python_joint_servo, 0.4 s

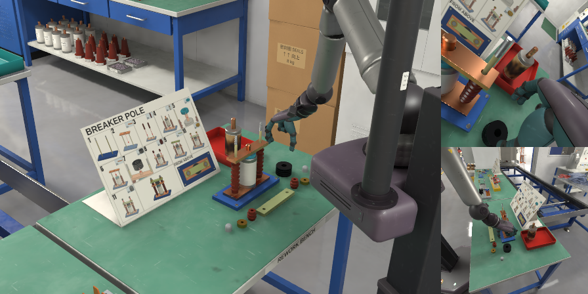R joints 8 60 -6 96 -72 -27 43, 593 -37 922, 0 0 -100, 91 42 0, 69, tips 15 5 125, 23 89 126, 7 89 126, -10 40 66, -22 39 60. Torso joints 857. Camera -733 795 1756, 80 -37 -48, -42 -91 1
arm.servo_j([0.135, 1.047, -0.112, 1.678, -1.255, -0.465, 0.756])
arm.gripper.move(0.069)
arm.move_thumb(0.015, 0.005, 0.125)
arm.move_index(0.023, 0.089, 0.126)
arm.move_middle(0.007, 0.089, 0.126)
arm.move_ring(-0.010, 0.040, 0.066)
arm.move_little(-0.022, 0.039, 0.060)
torso.move(0.857)

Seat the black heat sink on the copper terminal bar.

arm.servo_j([0.175, 1.246, -0.123, 1.535, -1.183, -0.511, 0.657])
arm.gripper.move(0.068)
arm.move_index(0.023, 0.089, 0.125)
arm.move_little(-0.021, 0.039, 0.060)
